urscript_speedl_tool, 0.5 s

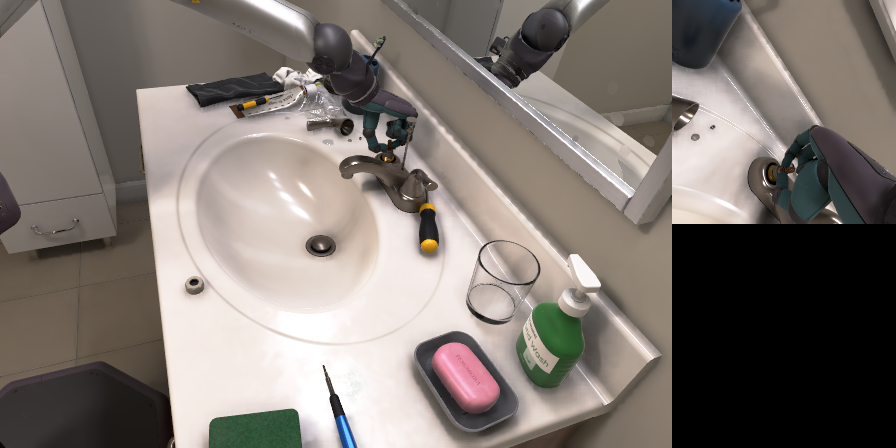R 135 510 763, 17 97 -20, 88 -5 47, 1, tips 18 34 107, 19 56 108, 6 45 62, -10 43 56, -22 42 51. Camera 1390, 4 67 74, 100 -6 0

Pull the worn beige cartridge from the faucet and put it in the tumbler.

speedl(in_tool([0.002, -0.002, 0.007, 0.00, 0.00, 0.00]), a=5)
rq_move(210)
set_thumb([-0.001, -0.023, -0.001])
set_index([-0.003, 0.019, -0.003])
set_middle([0.000, -0.003, 0.019])
set_ring([0.001, -0.003, 0.014])
set_little([0.000, -0.003, 0.012])
